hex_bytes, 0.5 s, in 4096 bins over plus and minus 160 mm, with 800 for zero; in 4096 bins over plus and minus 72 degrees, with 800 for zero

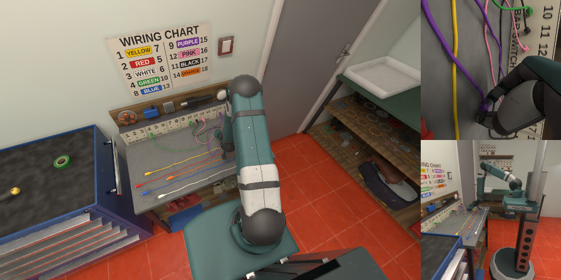R 91 814 637, 46 72 52, -75 0 66, 0, tips 15 36 124, 17 57 126, 6 45 63. Base. Camera 828, 0 80 60, 100 0 0

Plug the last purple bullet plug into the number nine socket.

74090A5CD7D379E6E6FEC800800800800800800800800800800800800
